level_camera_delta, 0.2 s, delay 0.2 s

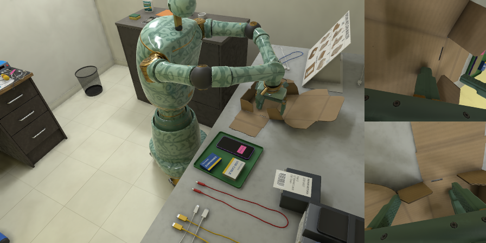R 320 745 880, 8 99 10, -81 0 59, 101. L 298 798 961, -34 78 -52, -48 -62 -62, 0. Base. Camera 814, -7 66 75, 99 11 0

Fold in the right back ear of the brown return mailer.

R495501504502500503499 L501510502502500499505 B500500500
